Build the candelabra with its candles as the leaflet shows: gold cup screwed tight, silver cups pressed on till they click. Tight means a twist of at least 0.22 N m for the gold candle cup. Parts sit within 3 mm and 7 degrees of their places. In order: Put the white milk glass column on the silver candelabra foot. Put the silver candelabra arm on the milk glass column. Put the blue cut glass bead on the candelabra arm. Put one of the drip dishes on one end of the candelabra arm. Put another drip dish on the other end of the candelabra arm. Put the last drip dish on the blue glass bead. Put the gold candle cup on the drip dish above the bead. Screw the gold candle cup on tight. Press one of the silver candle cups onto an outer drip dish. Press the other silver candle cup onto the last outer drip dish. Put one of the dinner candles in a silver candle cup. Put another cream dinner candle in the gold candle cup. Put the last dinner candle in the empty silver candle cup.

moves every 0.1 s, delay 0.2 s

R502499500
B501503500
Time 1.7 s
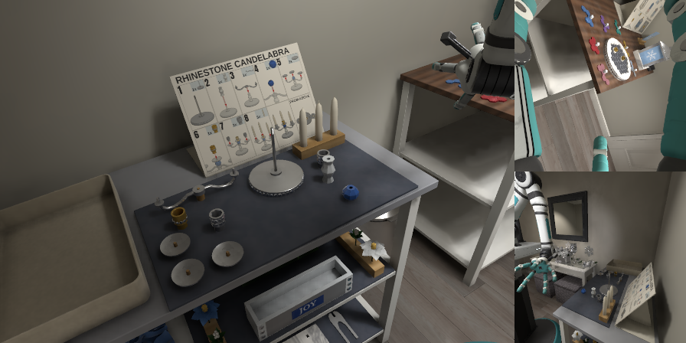C535 R619577442541532586590499457158t500410647i585472647m553573647r447573647l415472647e604456379

B505511500
B510523500
B515535500
B519544500
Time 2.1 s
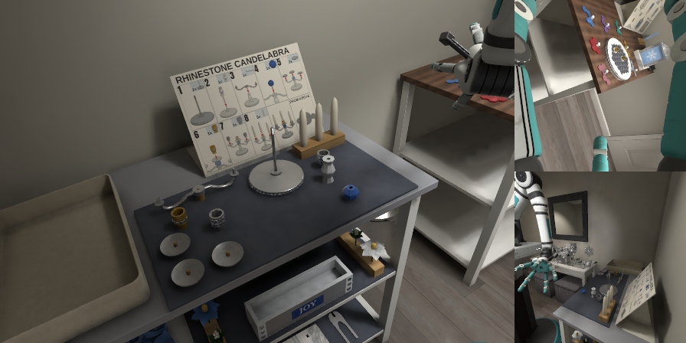C535 R617577441541532585590499457158t500410647i585472647m553573647r447573647l415472647e603456378

B522551499
B525556499
B526559500
R500500499 B526559500
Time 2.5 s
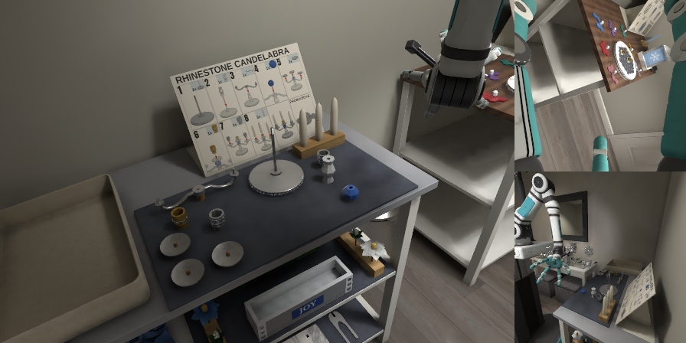C535 R597577433541532585590499457158t500410647i585472647m553573647r447573647l415472647e585456371

B525558499
B523553499
B520547500
B516538500
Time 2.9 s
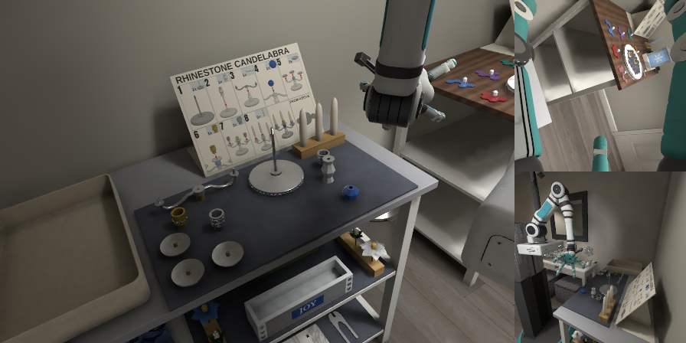C535 R570577424541532585590499457158t500410647i585472647m553573647r447573647l415472647e559456362

B512528500
B507517500
hold
hold
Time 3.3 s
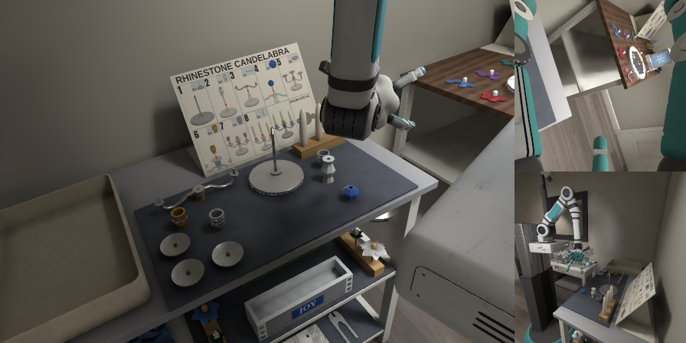C535 R555577418541532585590499457158t500410647i585472647m553573647r447573647l415472647e542456356

hold
hold
hold
hold
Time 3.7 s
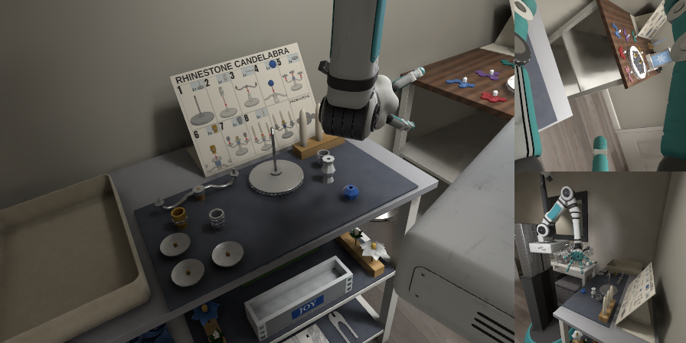C535 R555577418541532585590499457158t500410647i585472647m553573647r447573647l415472647e540456355

hold
hold
R507500499501504503500t500502500i498501500m499498500r501498500l502501500
R511501497502509506500t500506500i494502500m497495500r503495500l506502500
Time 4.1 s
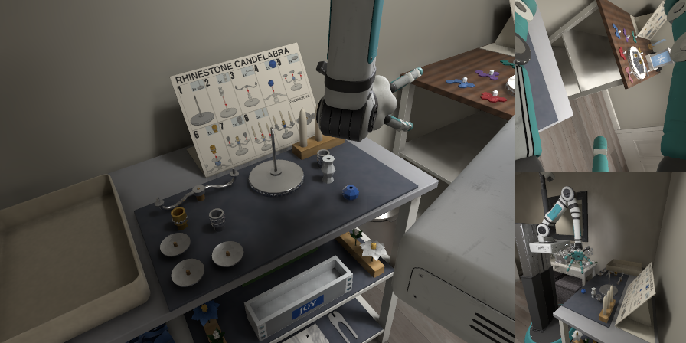C535 R555577418541532585590499457158t500410647i585472647m553573647r447573647l415472647e540456355

R514502496502511508500t500509500i492503500m495493500r505493500l508503500
R516502495502512508500t500510500i490503500m494492500r506492500l510503500
R517502494503514509500t500509500i490503500m494492500r506492500l510503500
R516503494504515510500t500507500i490503500m493491500r507491500l510503500
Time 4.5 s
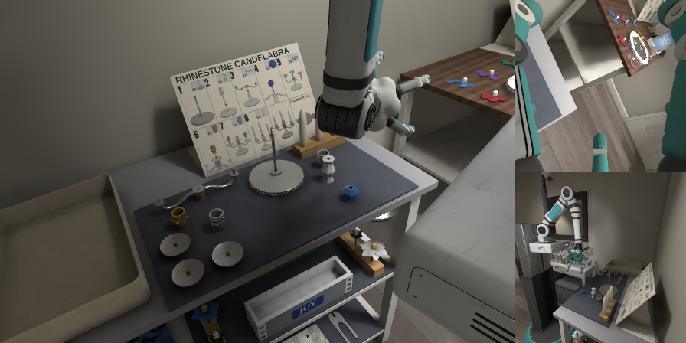C535 R559578417549534581584507446149t500418647i578475647m549567647r451567647l422475647e540456355

R515503493504515510500t500506500i490503500m494491500r506491500l510503500
R515503492504515510500t500506500i490503500m494491500r506491500l510503500
R515503492504515510500t500506500i490503500m494491500r506491500l510503500
R514504491504515509500t500507500i490504500m493491500r507491500l510504500
